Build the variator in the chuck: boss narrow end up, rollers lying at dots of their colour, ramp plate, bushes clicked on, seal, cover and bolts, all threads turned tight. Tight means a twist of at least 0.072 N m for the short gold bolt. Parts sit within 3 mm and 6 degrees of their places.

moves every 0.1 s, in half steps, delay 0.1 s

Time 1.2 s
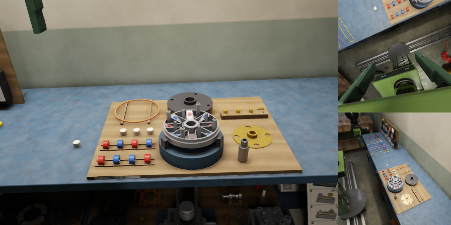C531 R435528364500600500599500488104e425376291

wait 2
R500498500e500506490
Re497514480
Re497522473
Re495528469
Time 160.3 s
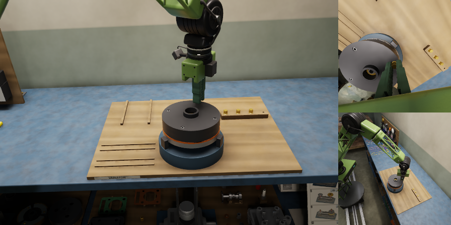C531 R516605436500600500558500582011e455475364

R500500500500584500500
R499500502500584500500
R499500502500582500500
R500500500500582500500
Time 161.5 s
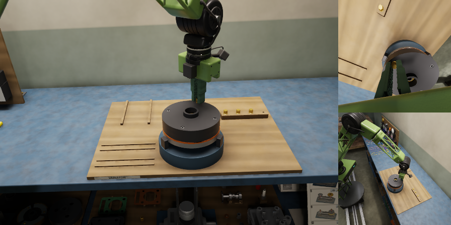C531 R516605436500600500562500422011e455475364

R502500501500582500500
R502500501500584500500
R503500500498584499500
R503500500498582499500
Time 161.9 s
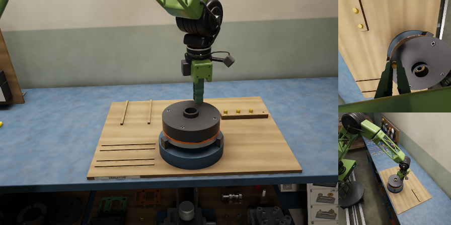C531 R516605436500600500505500400011e455475364

R503500500500582500500
R501500498500584500500
R501500498500584500500
R501500498500582500500
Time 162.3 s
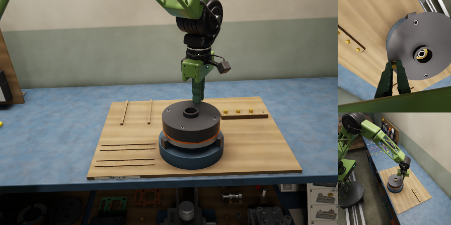C531 R516605437500600500446500416011e455476364

R501500498500582500500
R501500498498584499500
R501500498498584499500
R501500498500584500500
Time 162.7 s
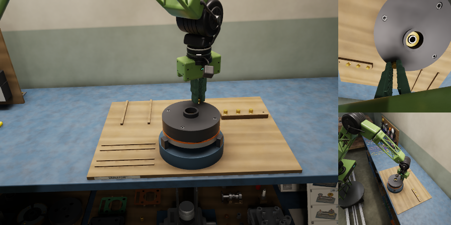C531 R516605437500600500405500470011e455476364

R501500498500582500500
R501500498500578500500
R500500497498566499500
R500500497498548499508
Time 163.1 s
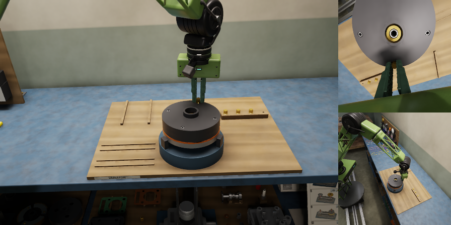C531 R516605437500600500403500522011e455476364

R500500497500526500500
R501500498500502500500
R500500500500472500500
R499500502500446500500
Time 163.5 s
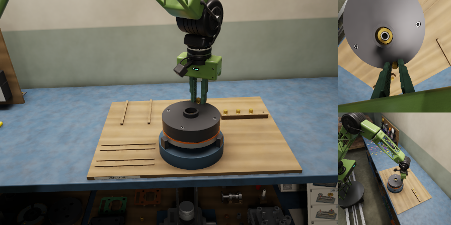C531 R516605436500600500410500543019e455475364

R500498500500430500500
R500500500500420500500
R500500500500418500500
R500500500500418500500
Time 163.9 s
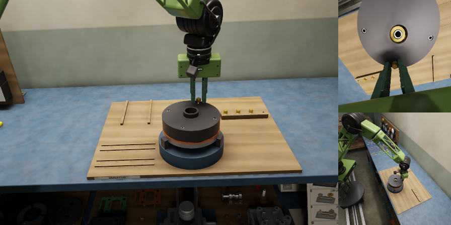C531 R516605436500600500400500496019e455475364

R500500500500416500500
R500500500500416500500
R500500500500418500500
R500500500500418500500
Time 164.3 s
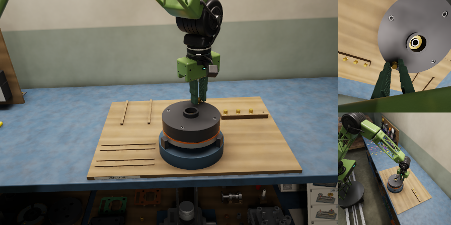C531 R516605436500600500421500438019e455475364

R500500500500416500500
R500500500500416500500
R500500500500418500500
R500500500500418500500
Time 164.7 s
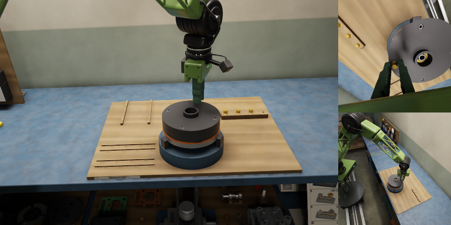C531 R516605436500600500472500404019e455475364

R500500500500416500500
R500500500500416500500
R500500500500418500500
R500500500500418500500
